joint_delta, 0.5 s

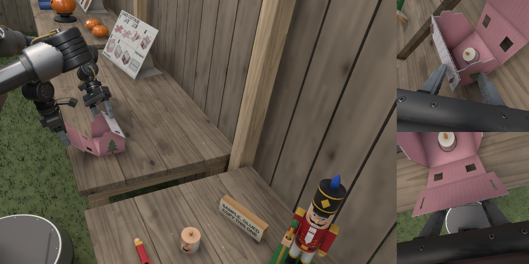R joints 112 -14 -107 132 -70 -11 42, 336 16 86, 27 6 -96, 21 -98 0, 68. L joints 61 49 -64 126 -56 -14 -154, 477 125 86, 27 -66 -69, -70 35 -62, 61. Torso joints 670. Base. Camera 513 -1007 819, 26 78 -57, 97 -24 10

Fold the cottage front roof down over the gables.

R542517494451488470443500 L501497498497496501499499 B500500500
